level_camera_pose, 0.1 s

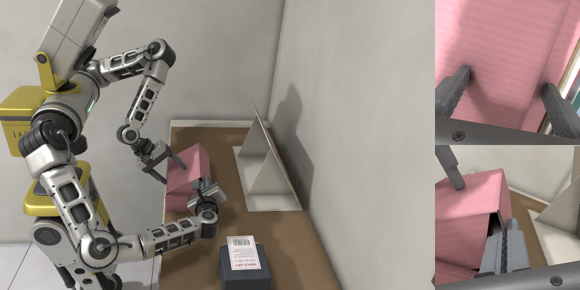R 1 687 891, -4 5 100, 81 -59 6, 3. L -114 711 954, 68 73 5, -73 68 -6, 82. Base. Camera 808, 3 52 85, 100 -6 0
R500672473496505600581441506003 L472678489568573505427568494082 B500500500

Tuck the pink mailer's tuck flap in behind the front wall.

R501670473496503600568427505003 L472678489567574505426567494080
